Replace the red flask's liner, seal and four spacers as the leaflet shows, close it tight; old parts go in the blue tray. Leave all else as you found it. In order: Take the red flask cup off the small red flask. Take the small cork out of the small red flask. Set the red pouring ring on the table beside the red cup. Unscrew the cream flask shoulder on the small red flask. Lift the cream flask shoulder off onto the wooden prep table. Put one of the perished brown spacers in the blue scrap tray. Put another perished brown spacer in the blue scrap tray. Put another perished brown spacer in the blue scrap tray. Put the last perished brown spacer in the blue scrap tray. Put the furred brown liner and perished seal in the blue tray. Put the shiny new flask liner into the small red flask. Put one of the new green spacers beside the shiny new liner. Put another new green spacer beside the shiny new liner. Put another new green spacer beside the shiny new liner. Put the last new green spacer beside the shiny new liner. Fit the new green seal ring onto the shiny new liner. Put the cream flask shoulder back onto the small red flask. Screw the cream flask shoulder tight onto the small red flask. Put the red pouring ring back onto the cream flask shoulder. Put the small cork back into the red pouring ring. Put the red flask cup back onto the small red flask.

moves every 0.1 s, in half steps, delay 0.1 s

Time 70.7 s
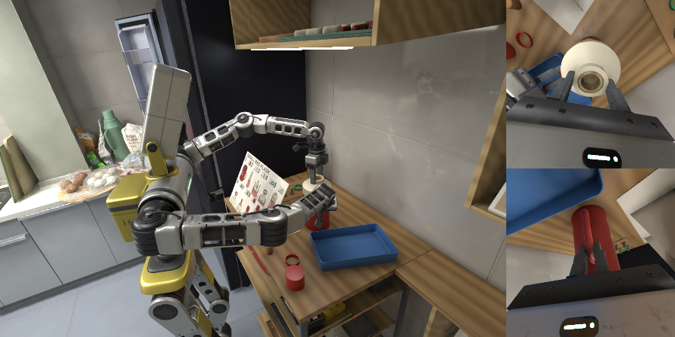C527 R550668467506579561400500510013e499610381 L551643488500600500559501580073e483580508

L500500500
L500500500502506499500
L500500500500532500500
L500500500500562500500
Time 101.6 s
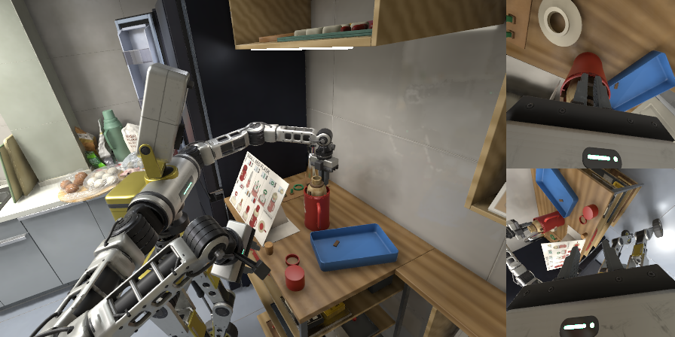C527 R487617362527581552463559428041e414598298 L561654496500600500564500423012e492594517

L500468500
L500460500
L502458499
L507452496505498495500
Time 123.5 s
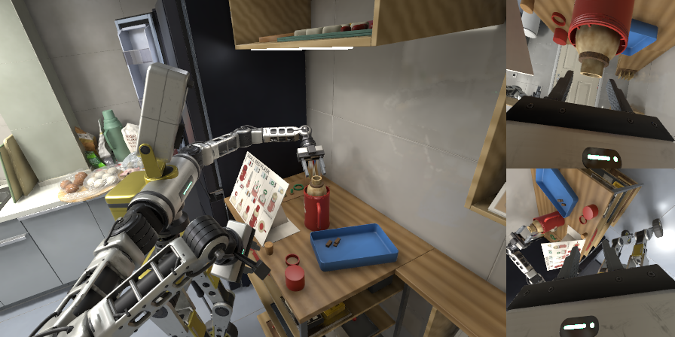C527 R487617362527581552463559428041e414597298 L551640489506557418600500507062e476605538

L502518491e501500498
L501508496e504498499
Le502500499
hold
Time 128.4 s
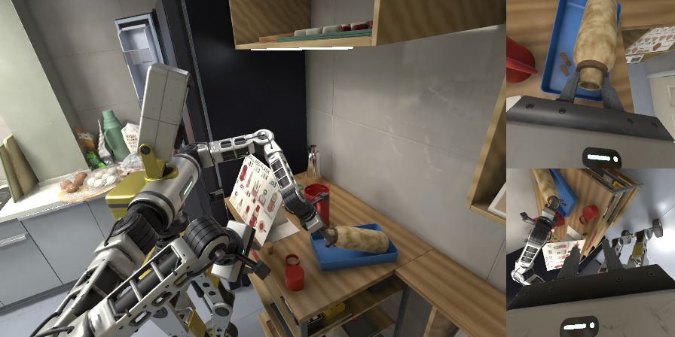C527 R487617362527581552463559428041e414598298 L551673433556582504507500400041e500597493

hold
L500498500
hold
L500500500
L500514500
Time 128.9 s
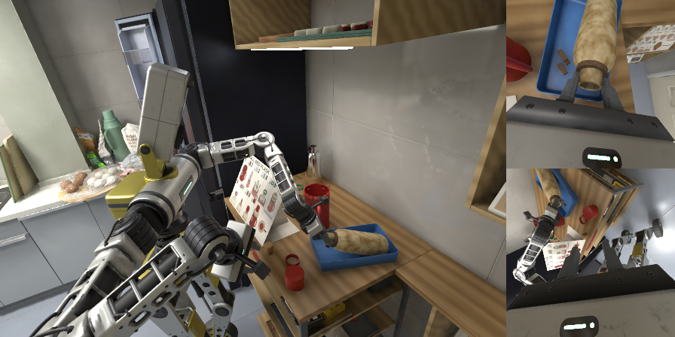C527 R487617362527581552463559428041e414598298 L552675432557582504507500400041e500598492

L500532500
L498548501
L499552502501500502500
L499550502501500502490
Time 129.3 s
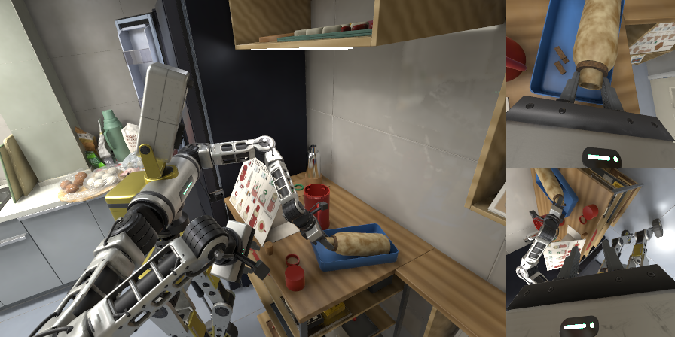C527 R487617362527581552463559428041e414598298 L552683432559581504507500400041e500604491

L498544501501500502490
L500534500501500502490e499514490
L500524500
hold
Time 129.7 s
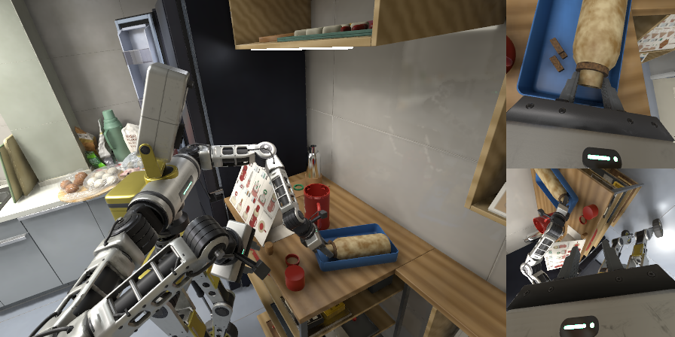C527 R487617362527581552463559428041e414597298 L552691433559580504507500400041e500608488

L498504501
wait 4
L500502500499500504516
hold
hold
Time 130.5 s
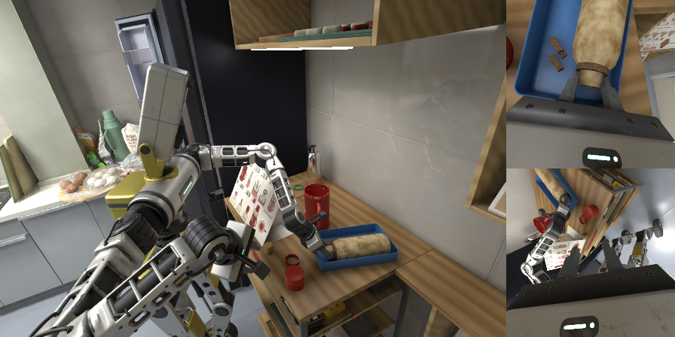C527 R487617362527581552463559428041e414597298 L551691433558581504507500400057e500608488

hold
hold
hold
hold
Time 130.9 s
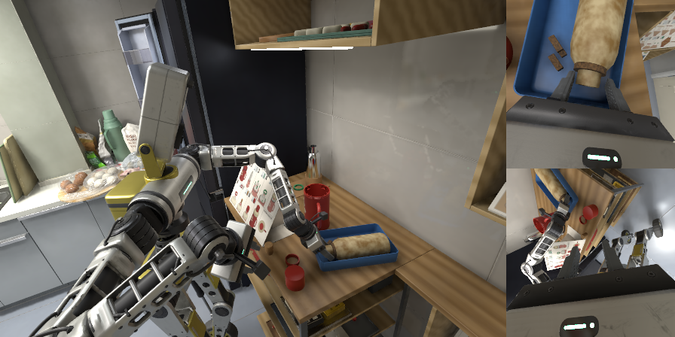C527 R487617362527581552463559428041e414597298 L551691433558582504507500400057e500608488

hold
hold
hold
L494482500
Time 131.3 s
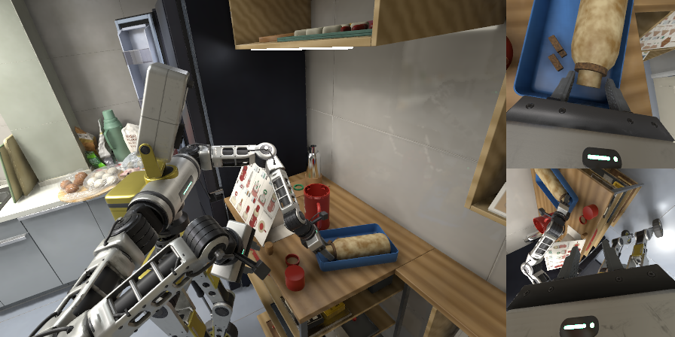C527 R487617362527581552463559428041e414597298 L551691433558582504507500400057e500608488

L487462499
L485452500
L483448498501500502500
L486442504507506502500
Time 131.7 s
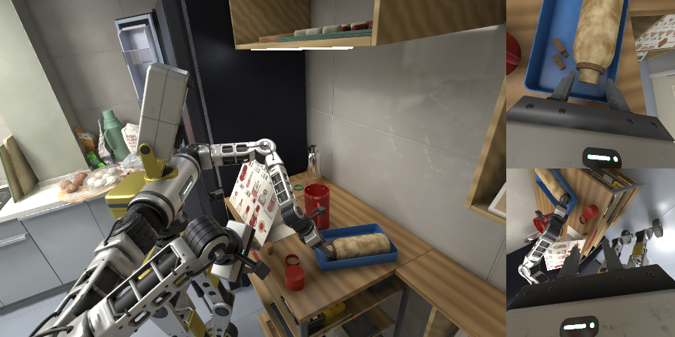C527 R487617362527581552463559428041e414597298 L549683433557582504507500400057e500602492

L491438513515514502506e497448511
L503430534524522504500e493440520
L515424558533530506500e486436535
L522428575535534507500e481442546
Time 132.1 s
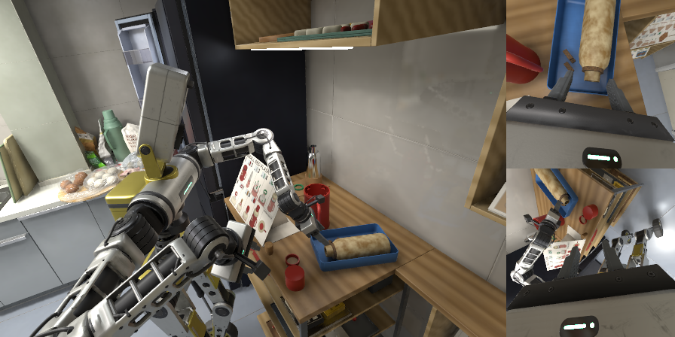C527 R487617362527581552463559428041e414598298 L548668438556582508494514401063e498589497

L526436584536532509500e477448552
L526442590534532510500e474456550
L525448593532532510500e471462553
L523452595532532510500
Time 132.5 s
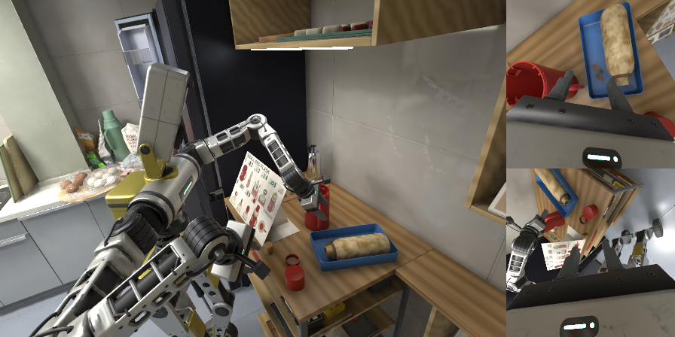C527 R487617362527581552463559428041e414598298 L554654457554583515468537413063e493579509

L522456600532532510500
L519462603532530510500e469494556
L519464603532530512500e469504556
L517466603530532513500e468502550
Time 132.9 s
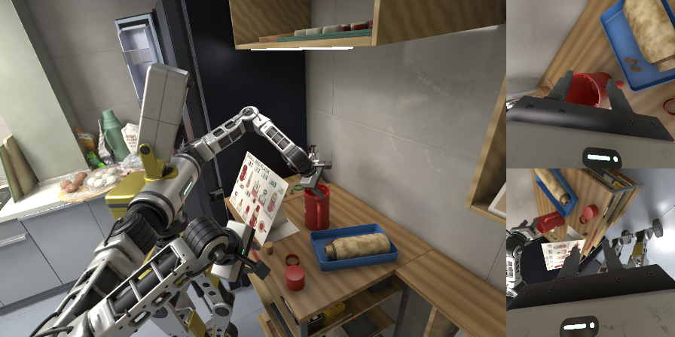C527 R487617362527581552463559428041e414597298 L558645479552583522446552434063e486577521

L513470604530532513500e467506548
L512472607531530515500e467514548
L510476609531530515500e470510541
L508480610529532517500e470512537
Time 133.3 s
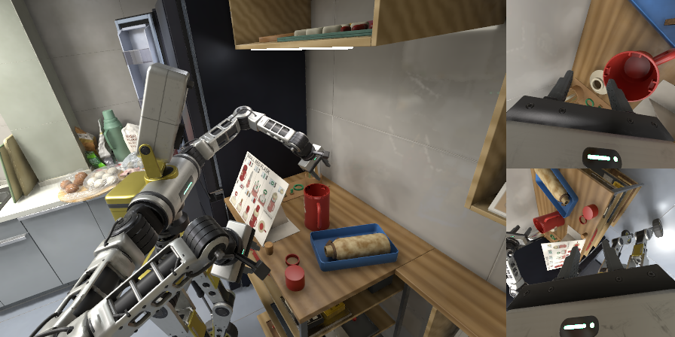C527 R487617362527581552463559428041e414597298 L561638502549582529427557462063e478579532

L508478608529532517500e472518534
L506480608529532517500
L504484609530532519500
L502486609530532521500
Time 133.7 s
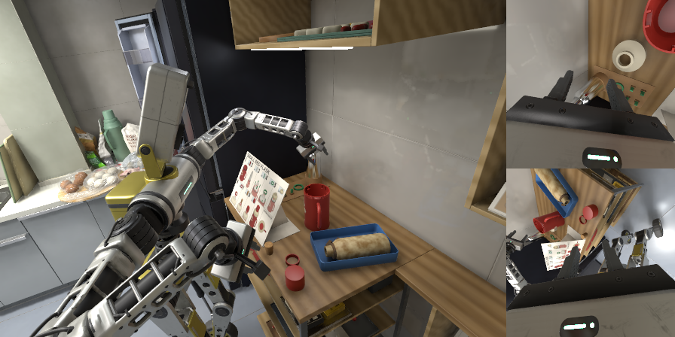C527 R487617362527581552463559428041e414598298 L563634527546581536415551493063e472582539

L500488610530532521500
L500488610531534523500e484516517
L498490610533536524500
L498492608534538528500
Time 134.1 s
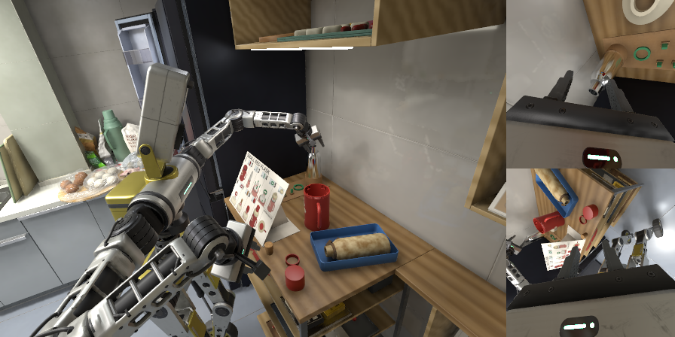C527 R487617362527581552463559428041e414598298 L563631554542579544410531530063e469585542

L498494600533538531500
L498498577530534527500
L499500550527528524500
L500500523516518514500e504506499
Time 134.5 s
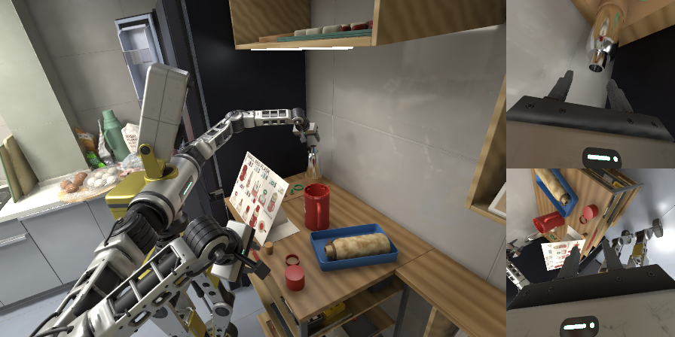C527 R487617362527581552463559428041e414598298 L562630571538577550416506555063e469586542

Le501508502
hold
hold
L505516505
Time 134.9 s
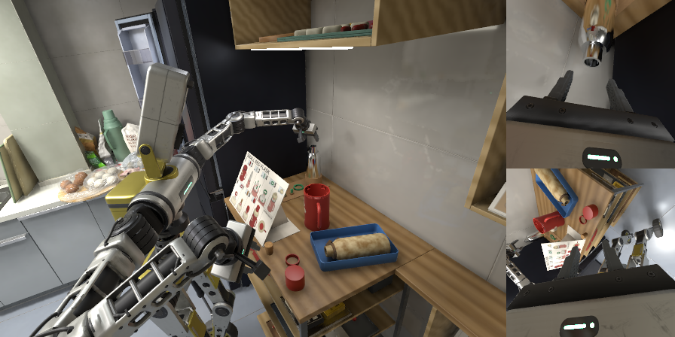C527 R487617362527581552463559428041e414598298 L562630572538577552419500559063e469587542

L509532510
L512546513
L514550513
L512548513
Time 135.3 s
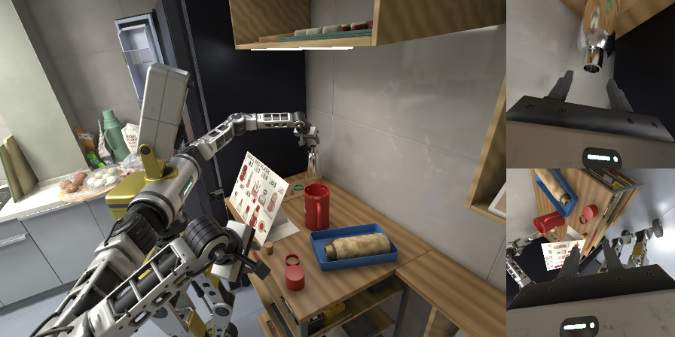C527 R487617362527581552463559428041e414598298 L564638575538577552419500559063e473590540

L509540510
L505528509
L502518508
L502510501
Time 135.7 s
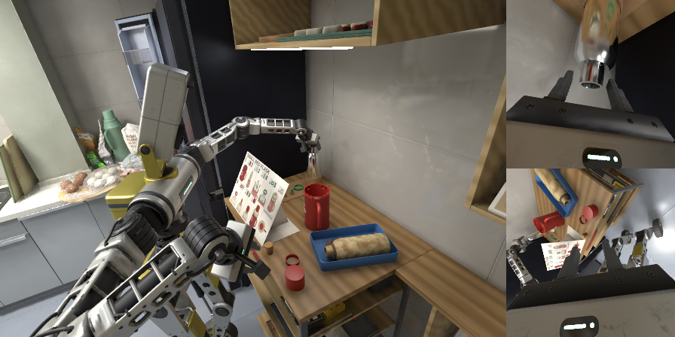C527 R487617362527581552463559428041e414598298 L566646577538577552419500559063e475593539

hold
L500500500
L499500502500500500460
L500500500500500500460
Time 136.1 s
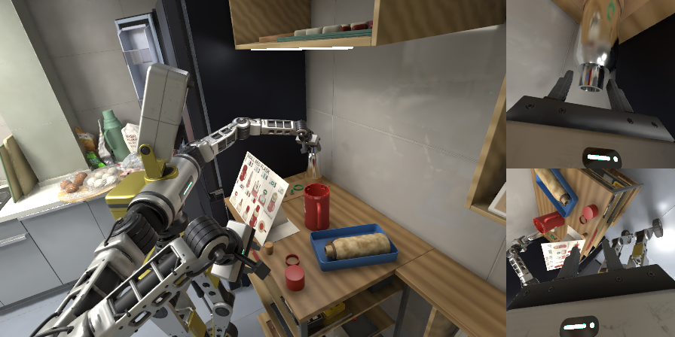C527 R487617362527581552463559428041e414598298 L566647577538577552419500559057e475593539

L500500500500500500460
L500500500500500500490
L500500500500500500490
L500500500500500500490
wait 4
L500484500
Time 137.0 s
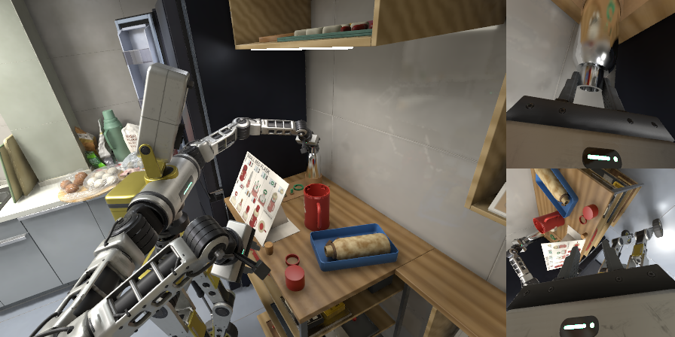C527 R487617362527581552463559428041e414598298 L566647577538577552419500559042e475593539

L500468500
L500454500
L499450498
L499448498
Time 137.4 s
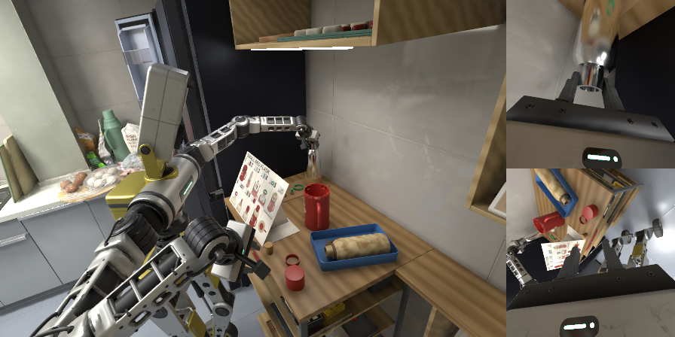C527 R487617362527581552463559428041e414598298 L566638577538577552419500559042e474591539

L502450499
L501448498
L499446490
L497438472
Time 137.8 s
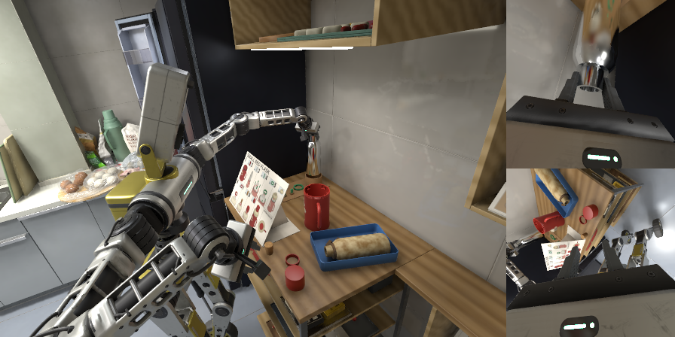C527 R487617362527581552463559428041e414598298 L566627576538577552419500559042e474587539

L494430454
L492430438
L489438426
L489448418e494468493
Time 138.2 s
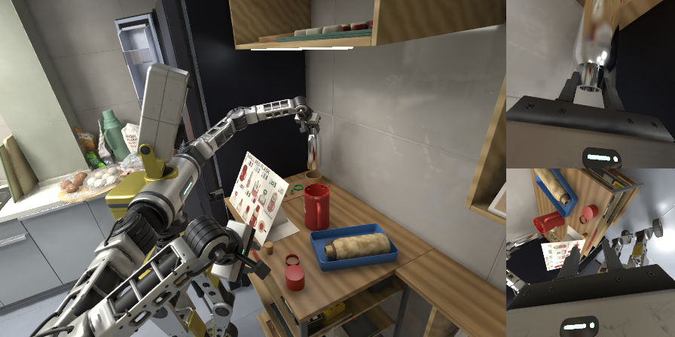C527 R487617362527581552463559428041e414598298 L564613563538577552419500559042e472581538

L488454414e499466488
L487460410
L486464409
L486468409
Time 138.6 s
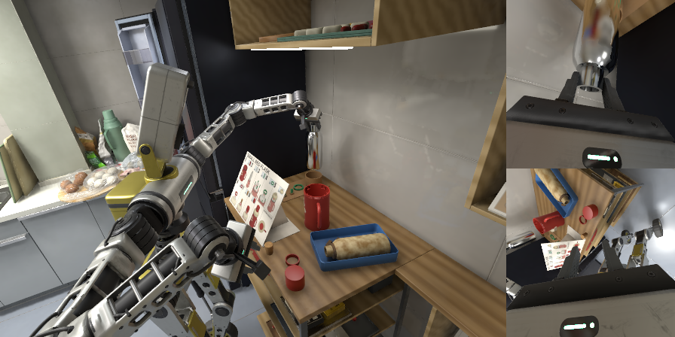C527 R487617362527581552463559428041e414598298 L561604544538577552419500559042e472574535

L484472407
L484474407
L485476405
L485480405
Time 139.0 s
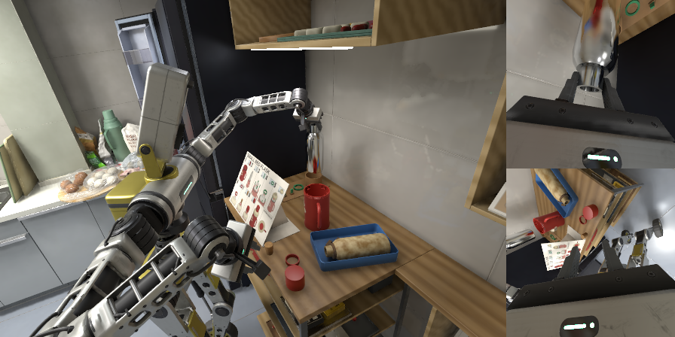C527 R487617362527581552463559428041e414598298 L558598521538577552419500559042e475569529

L485482405
L485484405
L485488405e519474454
L485494411
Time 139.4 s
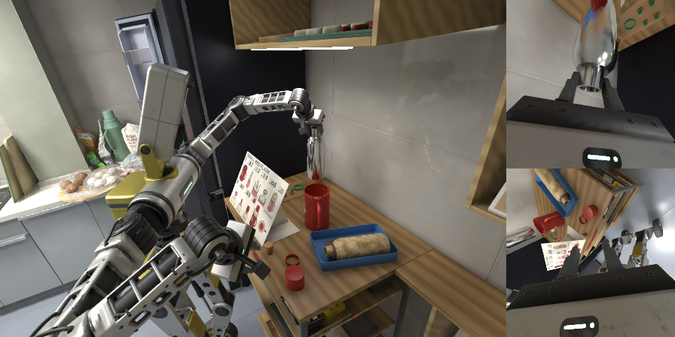C527 R487617362527581552463559428041e414597298 L555595502538577552419500559042e480565520

L486500423
L492510446
L496516470
L497510488
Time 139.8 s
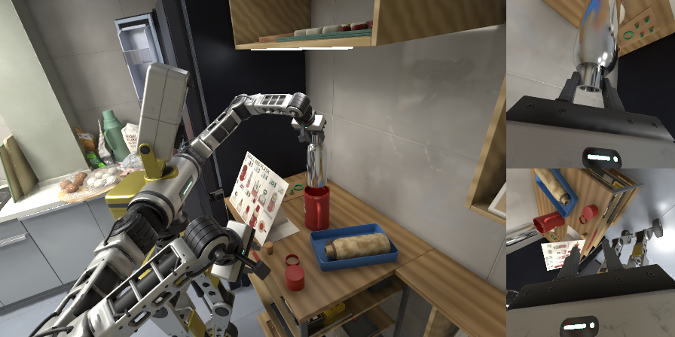C527 R487617362527581552463559428041e414597298 L553597490538577552419500559042e483563514

hold
hold
L500498500
L500500500
L500512500
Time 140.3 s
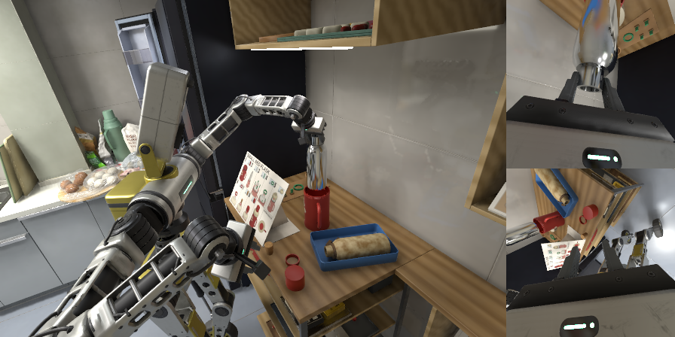C527 R487617362527581552463559428041e414597298 L552598489538577552419500559042e483563513

L500524500
L500532500
L500534500
L498534501
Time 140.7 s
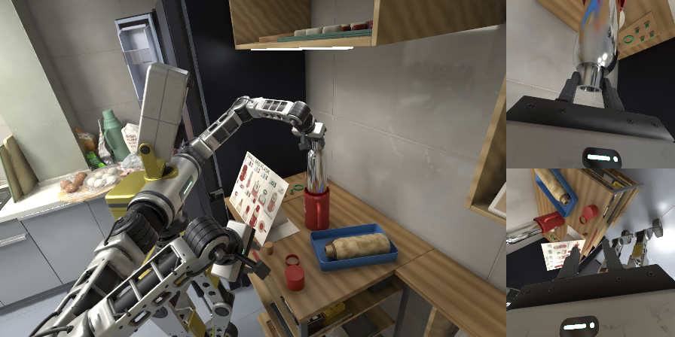C527 R487617362527581552463559428041e414597298 L553605489538577552419500559042e484566515

L498536499
L499536498
L499538498
L500550500
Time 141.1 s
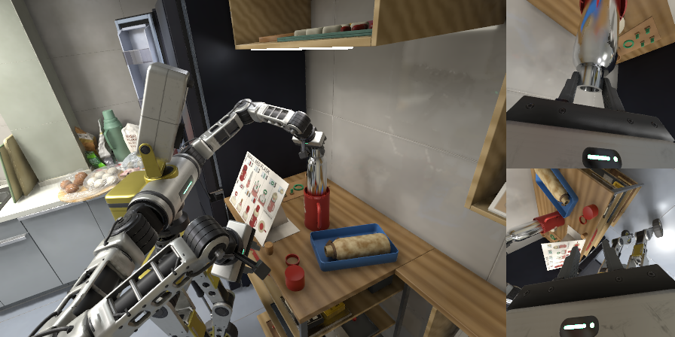C527 R487617362527581552463559428041e414597298 L552613489538577552419500559042e485569516

L498562501
L498572501
L500576500
L500576500
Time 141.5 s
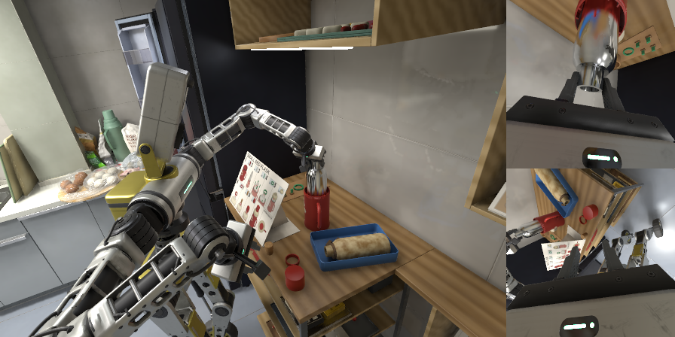C527 R487617362527581552463559428041e414597298 L552629489538576552419500559042e488576517

L499572498e511524495
L498560499e509518494
L498544499
L500530500
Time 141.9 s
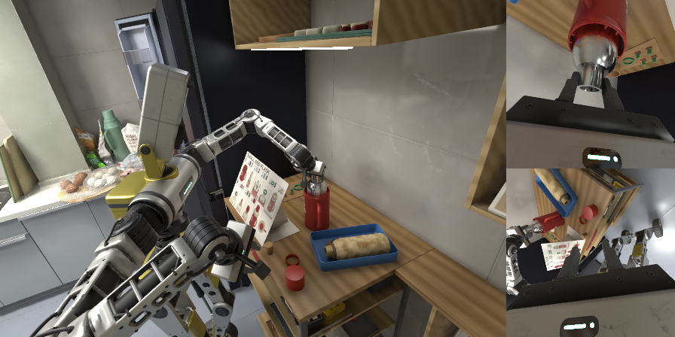C527 R487617362527581552463559428041e414598298 L552643489538576552419500559042e490581516

L500522500
hold
hold
hold
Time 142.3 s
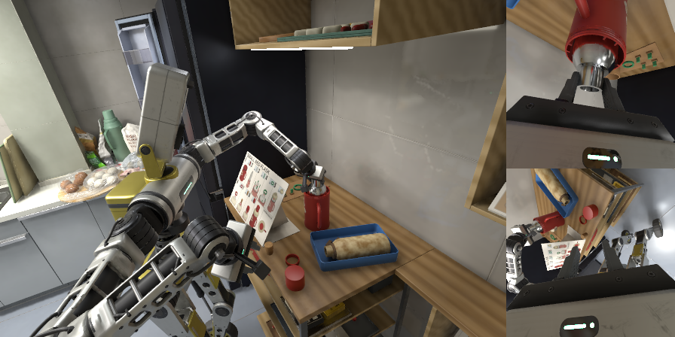C527 R487617362527581552463559428041e414598298 L552645489538576552419500559042e490582516

L500502500500500500516
hold
hold
hold
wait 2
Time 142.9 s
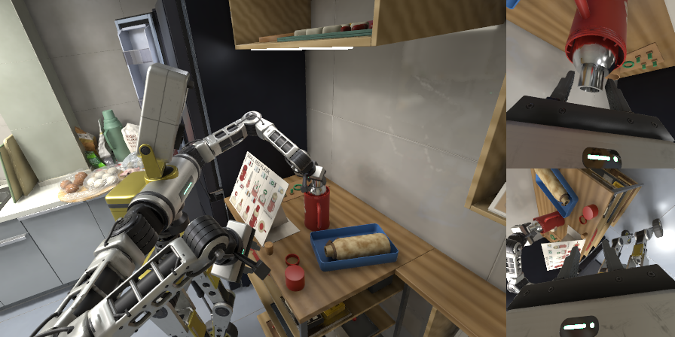C527 R487617362527581552463559428041e414598298 L552646489538576552419500559058e490582516

L497484495
L491466490
L490454486
L488448485501504502500
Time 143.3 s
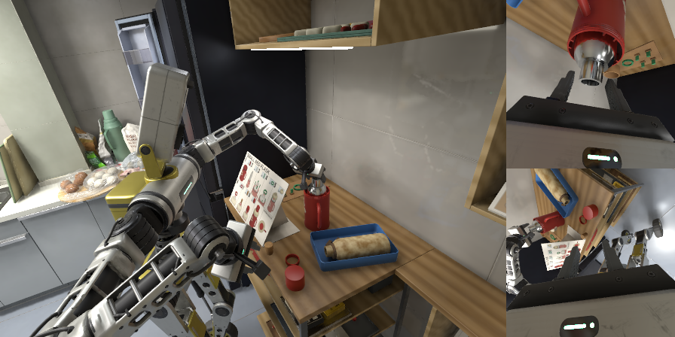C527 R487617362527581552463559428041e414598298 L551639487538576552419500559058e490579516

L482440480509522512500
L475432476520544522500
L462430467530564527500
L448432460535574532500
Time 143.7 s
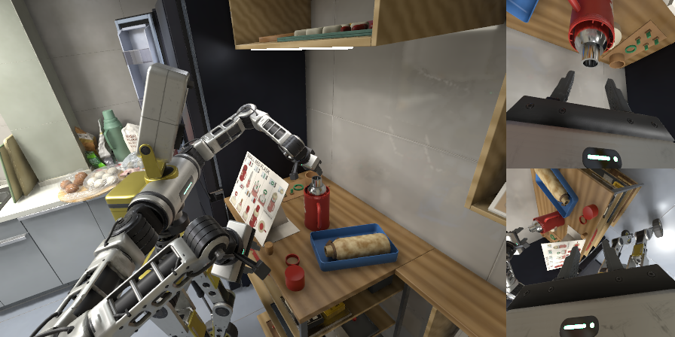C527 R487617362527581552463559428041e414598298 L545625482544575550443481580058e486571516

L436444455540574533500
L430458448542572532500
L427474443539564529500e489460474
L423488438533554522500
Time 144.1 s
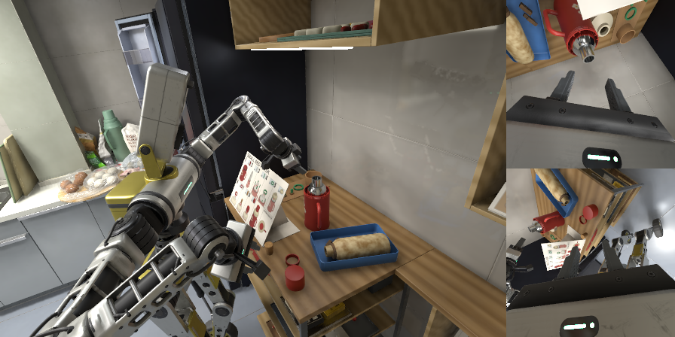C527 R487617362527581552463559428041e414598298 L530615470552572546498447585058e482562513

L426500433523536515500e498460445
L430506430512516507500e497456426
L432512425505504503500e500464415
L436514422e492462409
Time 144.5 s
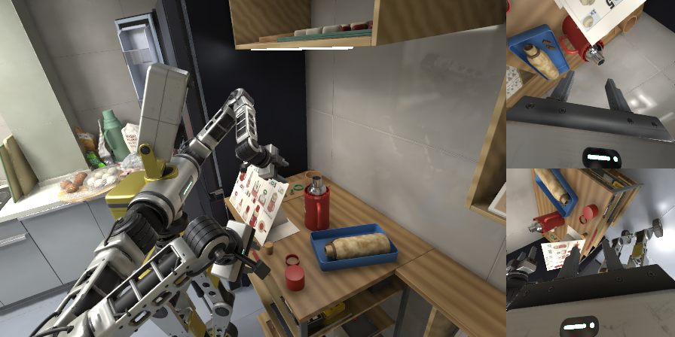C527 R487617362527581552463559428041e414598298 L512616453556570545516438577058e482554498

L440508423e488468410
L446504428e491482420
L458500445
L472496466
